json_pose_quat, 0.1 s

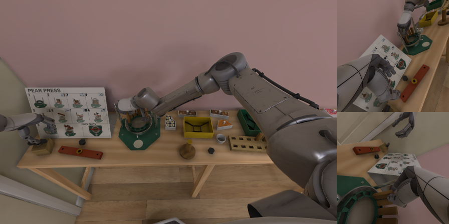R 705 58 992, 44 2 -90, 23 97 13, 0, tips 17 39 134, 17 60 135, 7 48 68, -11 47 60. L 607 402 1057, 0 0 -100, -72 70 0, 48, tips 13 -18 134, 24 -83 136, 6 -83 135, -11 -84 131. Base. Head -15 48. Camera 133 -18 1599, 64 -17 -75, -26 -97 0
{"right": {"position": [0.705, 0.058, 0.992], "rotation": [0.224, 0.126, 0.966, 0.040], "gripper": 0.000, "thumb": [0.017, 0.039, 0.134], "index": [0.017, 0.060, 0.135], "middle": [0.007, 0.048, 0.068], "ring": [-0.011, 0.047, 0.060]}, "left": {"position": [0.607, 0.402, 1.057], "rotation": [0.002, 0.390, -0.921, 0.000], "gripper": 0.048, "thumb": [0.013, -0.018, 0.134], "index": [0.024, -0.083, 0.136], "middle": [0.006, -0.083, 0.135], "ring": [-0.011, -0.084, 0.131]}, "base": [0.000, 0.000, 0.000], "head": [-0.263, 0.839]}

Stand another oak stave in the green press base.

{"right": {"position": [0.704, 0.059, 0.986], "thumb": [0.019, 0.073, 0.118], "index": [0.024, 0.026, 0.117], "ring": [-0.011, 0.046, 0.060]}, "left": {"position": [0.606, 0.402, 1.057], "rotation": [0.002, 0.390, -0.921, -0.001]}, "head": [-0.260, 0.838]}
